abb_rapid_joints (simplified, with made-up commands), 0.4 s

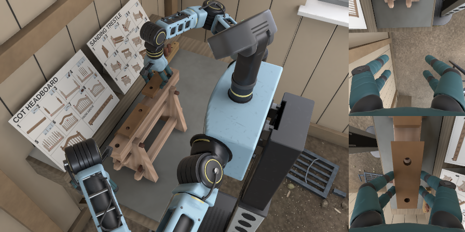R joints 90 45 -76 118 97 -103 75, 393 -131 356, -1 0 -100, 100 -1 -1, 43, tips 19 -28 130, 19 31 131, -19 30 131, -19 -29 131. L joints 132 97 -106 131 101 -107 35, 335 361 394, 10 -1 -99, -99 3 -10, 72, tips 19 44 131, 19 -44 131, -19 -44 131, -19 44 131. Torso joints 814. Base. Camera -14 578 1201, 26 -55 -80, -91 -42 0
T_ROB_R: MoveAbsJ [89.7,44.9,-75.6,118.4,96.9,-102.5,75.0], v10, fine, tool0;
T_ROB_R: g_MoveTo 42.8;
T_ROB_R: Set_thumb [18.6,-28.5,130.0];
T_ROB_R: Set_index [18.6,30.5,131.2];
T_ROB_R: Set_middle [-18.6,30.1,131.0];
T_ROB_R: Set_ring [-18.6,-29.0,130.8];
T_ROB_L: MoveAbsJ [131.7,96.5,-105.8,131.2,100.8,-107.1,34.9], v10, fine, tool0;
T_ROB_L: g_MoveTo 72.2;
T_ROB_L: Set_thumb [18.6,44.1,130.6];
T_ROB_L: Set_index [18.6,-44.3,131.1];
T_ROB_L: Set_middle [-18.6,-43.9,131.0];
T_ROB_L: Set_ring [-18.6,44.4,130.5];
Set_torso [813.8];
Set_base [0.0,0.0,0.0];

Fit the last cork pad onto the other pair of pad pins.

T_ROB_R: MoveAbsJ [88.8,45.0,-76.9,118.5,94.9,-100.9,75.7], v40, fine, tool0;
T_ROB_R: g_MoveTo 28.3;
T_ROB_R: Set_thumb [18.5,1.6,118.1];
T_ROB_R: Set_index [18.6,-17.4,105.2];
T_ROB_R: Set_middle [-18.6,-16.8,105.1];
T_ROB_R: Set_ring [-18.6,16.9,106.1];
T_ROB_L: MoveAbsJ [131.7,96.5,-105.7,131.0,100.9,-107.2,34.9], v10, fine, tool0;
T_ROB_L: g_MoveTo 72.7;
T_ROB_L: Set_thumb [18.6,44.3,130.6];
T_ROB_L: Set_index [18.6,-44.5,131.1];
T_ROB_L: Set_middle [-18.6,-44.0,131.0];
T_ROB_L: Set_ring [-18.6,45.0,130.4];
